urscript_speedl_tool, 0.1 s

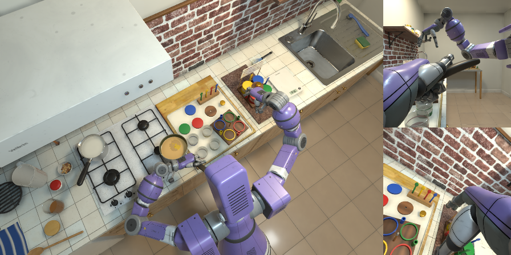R 324 1083 614, -3 100 7, -43 -7 90, 96, tips 15 -12 123, 24 101 126, 6 107 125, -10 40 66. L 60 1240 307, 76 64 -13, -55 52 -66, 0, tips 64 -97 78, 22 -43 68, 5 -39 64, -12 -46 67. Base. Camera 1411, 1 92 40, 100 -1 0

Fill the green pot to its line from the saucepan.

speedl(in_tool([0.000, 0.000, 0.000, 0.00, 0.00, 0.00]), a=5) # right
rq_move(0) # right
set_thumb([0.000, 0.000, 0.000]) # right
set_index([0.000, 0.000, 0.000]) # right
set_middle([0.000, 0.000, 0.000]) # right
set_ring([0.000, 0.000, 0.000]) # right
speedl(in_tool([0.067, -0.112, 0.092, 0.12, 0.02, -0.13]), a=5) # left
rq_move(255) # left
set_thumb([0.000, 0.000, 0.000]) # left
set_index([0.000, 0.000, 0.000]) # left
set_middle([0.000, 0.000, 0.000]) # left
set_ring([0.000, 0.000, 0.000]) # left
set_base([0.000, 0.000, 0.00])
